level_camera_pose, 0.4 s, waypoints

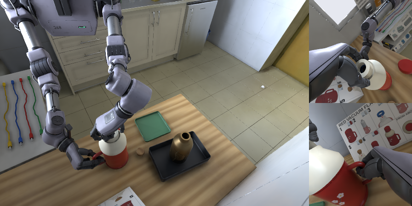R -185 688 288, 89 42 15, 16 1 -99, 0, tips 16 46 123, 21 53 126, 5 43 123, -12 43 56, -28 41 51. L -132 547 332, 0 100 0, 95 0 31, 69, tips 15 -5 124, 24 -89 125, 5 -89 125, -11 -40 66, -27 -38 59. Base. Camera 776, 5 74 67, 100 -7 0
R454672322589542515516501401000t500500500i500500500m500500500r500500500l500500500 L467637333500600500595500531069t500500500i500500500m500500500r500500500l500500500 B500500500

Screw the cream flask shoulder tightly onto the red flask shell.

Rt504524488i498480491m500491493l500499500 L467637333500600500555500583070
